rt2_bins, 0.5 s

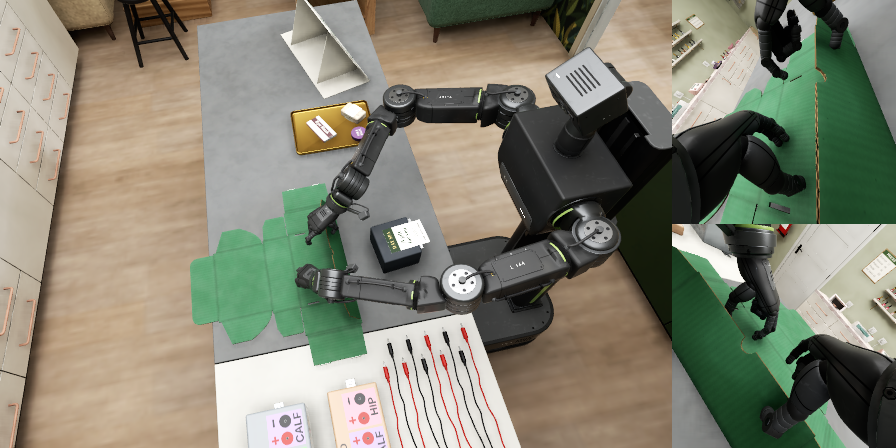R 649 -53 55, 12 4 -99, 93 34 13, 43, tips 13 0 99, 12 76 100, 5 37 62, -9 33 55, -18 32 50. L 695 62 15, 1 0 -100, -57 82 0, 49, tips 13 -8 104, 20 -69 105, 6 -71 105, -8 -33 56, -18 -33 50. Base. Camera 679 547 1156, -6 -50 -86, -98 20 -4

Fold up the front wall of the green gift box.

0 75 67 171 125 137 128 108 128 129 128 128 130 128 128 128 128 128 128 128 128 128 128 128 128 128 128 128 128 106 128 128 128 129 128 128 127 129 129 128 128 128 128 128 128 128 128 128
